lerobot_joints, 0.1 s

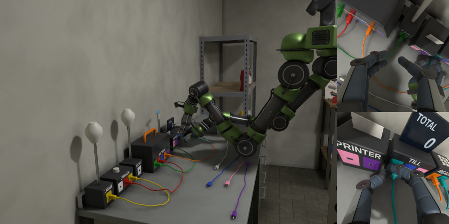R joints -40 35 67 20 -55 60, 692 269 45, 86 25 -45, 46 -77 45, 0, tips 0 -9 145, 12 -4 141, -12 15 147. L joints 21 24 120 27 -105 128, 577 382 143, 23 26 -94, 76 -65 0, 21, tips 0 20 145, 12 -19 147, -12 -19 147. Torso joints 565. Base. Camera -393 1428 526, 70 -69 -20, -70 -71 -4
{"right_j1.pos": -40.1, "right_j2.pos": 35.1, "right_j3.pos": 67.2, "right_j4.pos": 20.3, "right_j5.pos": -55.4, "right_j6.pos": 59.6, "right_grip.pos": 0, "right_thumb_x.pos": 0.0, "right_thumb_y.pos": -9.1, "right_thumb_z.pos": 144.8, "right_index_x.pos": 11.5, "right_index_y.pos": -3.8, "right_index_z.pos": 141.5, "right_middle_x.pos": -11.5, "right_middle_y.pos": 15.2, "right_middle_z.pos": 146.9, "left_j1.pos": 20.8, "left_j2.pos": 23.7, "left_j3.pos": 120.3, "left_j4.pos": 27.0, "left_j5.pos": -105.0, "left_j6.pos": 127.5, "left_grip.pos": 17, "left_thumb_x.pos": 0.0, "left_thumb_y.pos": 19.6, "left_thumb_z.pos": 145.1, "left_index_x.pos": 11.5, "left_index_y.pos": -18.7, "left_index_z.pos": 146.6, "left_middle_x.pos": -11.5, "left_middle_y.pos": -18.9, "left_middle_z.pos": 146.8, "t1.pos": 565.1, "forward.pos": 0.0, "left.pos": 0.0, "turn_left.pos": 0.0}

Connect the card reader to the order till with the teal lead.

{"right_j1.pos": -39.9, "right_j2.pos": 35.9, "right_j3.pos": 65.7, "right_j4.pos": 20.6, "right_j5.pos": -54.8, "right_j6.pos": 59.1, "right_grip.pos": 0, "right_thumb_x.pos": 0.0, "right_thumb_y.pos": 13.4, "right_thumb_z.pos": 131.8, "right_index_x.pos": 11.5, "right_index_y.pos": -11.9, "right_index_z.pos": 135.9, "right_middle_x.pos": -11.5, "right_middle_y.pos": -13.7, "right_middle_z.pos": 131.9, "left_j1.pos": 20.8, "left_j2.pos": 23.7, "left_j3.pos": 120.0, "left_j4.pos": 27.0, "left_j5.pos": -104.9, "left_j6.pos": 127.5, "left_grip.pos": 17, "left_thumb_x.pos": 0.0, "left_thumb_y.pos": 19.7, "left_thumb_z.pos": 145.1, "left_index_x.pos": 11.5, "left_index_y.pos": -19.1, "left_index_z.pos": 146.6, "left_middle_x.pos": -11.5, "left_middle_y.pos": -18.0, "left_middle_z.pos": 146.6, "t1.pos": 565.1, "forward.pos": 0.1, "left.pos": 0.0, "turn_left.pos": 0.0}
